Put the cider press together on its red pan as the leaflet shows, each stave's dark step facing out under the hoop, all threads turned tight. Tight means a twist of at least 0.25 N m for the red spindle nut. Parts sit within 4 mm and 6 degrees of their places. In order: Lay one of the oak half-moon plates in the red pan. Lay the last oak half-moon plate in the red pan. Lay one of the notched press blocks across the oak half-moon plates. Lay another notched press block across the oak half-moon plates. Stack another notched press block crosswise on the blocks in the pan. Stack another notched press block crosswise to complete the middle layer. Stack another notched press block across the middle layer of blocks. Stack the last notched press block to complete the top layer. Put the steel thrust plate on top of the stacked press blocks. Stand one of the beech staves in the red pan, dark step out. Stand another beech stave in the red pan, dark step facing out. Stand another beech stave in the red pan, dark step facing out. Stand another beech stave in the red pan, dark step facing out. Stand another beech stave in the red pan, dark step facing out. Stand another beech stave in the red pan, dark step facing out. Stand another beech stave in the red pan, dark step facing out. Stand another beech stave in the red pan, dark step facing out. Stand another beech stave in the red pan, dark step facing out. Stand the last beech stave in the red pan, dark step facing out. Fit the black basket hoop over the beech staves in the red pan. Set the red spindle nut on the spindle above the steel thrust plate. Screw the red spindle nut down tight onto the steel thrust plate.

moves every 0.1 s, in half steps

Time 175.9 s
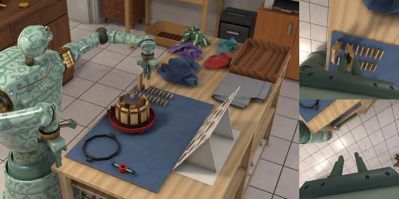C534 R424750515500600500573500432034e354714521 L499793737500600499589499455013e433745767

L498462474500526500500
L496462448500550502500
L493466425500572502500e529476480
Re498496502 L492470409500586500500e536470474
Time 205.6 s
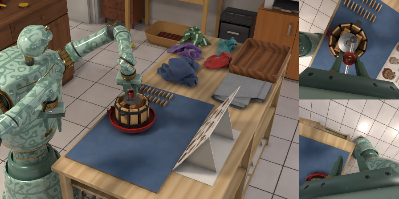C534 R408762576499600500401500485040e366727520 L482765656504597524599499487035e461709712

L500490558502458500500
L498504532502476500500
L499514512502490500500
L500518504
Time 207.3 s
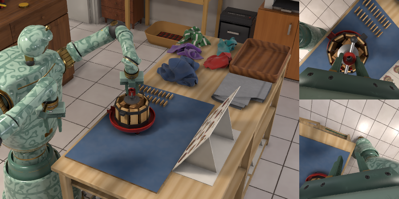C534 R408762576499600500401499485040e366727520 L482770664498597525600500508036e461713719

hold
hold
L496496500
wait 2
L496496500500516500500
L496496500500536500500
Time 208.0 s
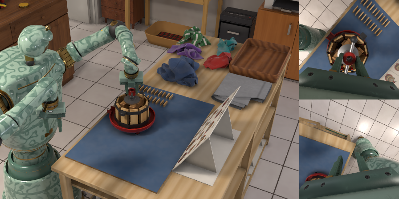C534 R408763576499600500401499485040e366727520 L482770664500597525600500500035e461712719

L496496500500562500500
L496496500500584502500
L496496500500594502500
L496496500500590502500
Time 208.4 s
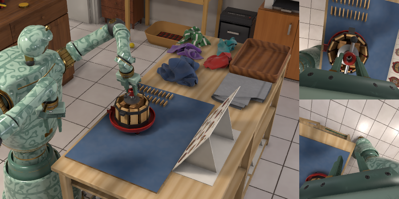C534 R408763576499600500401499485040e366727520 L482770664515597520583499444035e459711723

L496496500500572502500
L496496500500550502500
L496496500500526502500
L498498500500510502515
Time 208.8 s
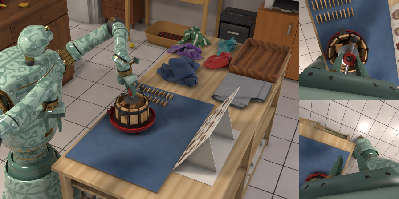C534 R408763576499600500401499485040e366727520 L482770664521597515561499421035e458711727

hold
hold
hold
L498498500
L498484500
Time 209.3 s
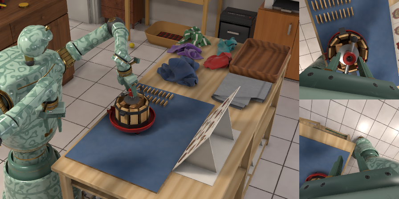C534 R408763576499600500401499485040e366727520 L482770664520597515561499421050e458711727

L498470500
L498460496500500502500
L499458488498500504460
L498470468491500511460
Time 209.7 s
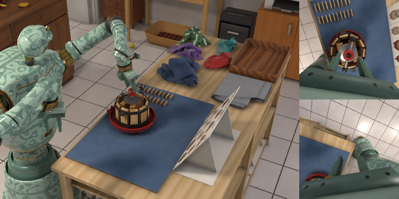C534 R408763576499600500401499485040e366727520 L482763663518597514561500421036e457708726

L498486448485500521464
L496502440482500525500
L496512444485500521500
L495528464489500513500
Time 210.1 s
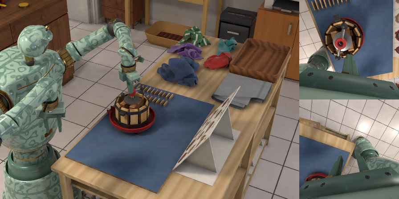C534 R408763576499600500401499485040e366727520 L481762651503600503561501421000e460711719

L495544484493500508500
L498544496e508518503
L500536500
L498518500
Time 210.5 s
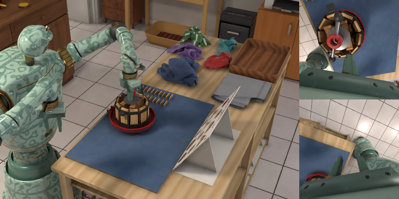C534 R408762576499600500401499485040e366727520 L481771649499600500561501421000e463715718

L498506500
hold
hold
hold
L482500505500498500500
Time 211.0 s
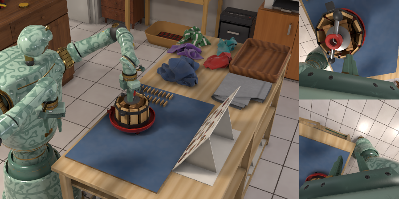C534 R408763576499600500401499485040e366727520 L480772649499600500561501421000e463715718

L463500513500496500500
L448498528500496500500
L443498546500494500500
L453498573500494500500
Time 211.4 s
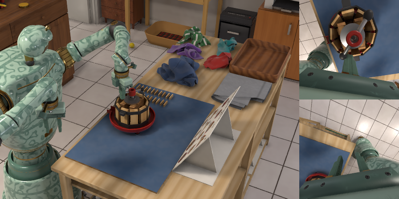C534 R408763576499600500401499485040e366727520 L470772657500600500564500423000e461716726

L471498594500492500500
L507500599500492502500
L544500589500492502500
L576500563502492502500
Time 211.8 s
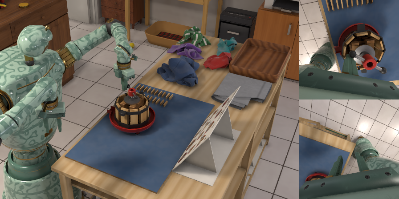C534 R408762576500600500401500485040e366727520 L474772676500600499568499427000e453721744

L596502533504492500500
L599502493504492498500
L589502456502492498500e535478430
L563500424500492498500
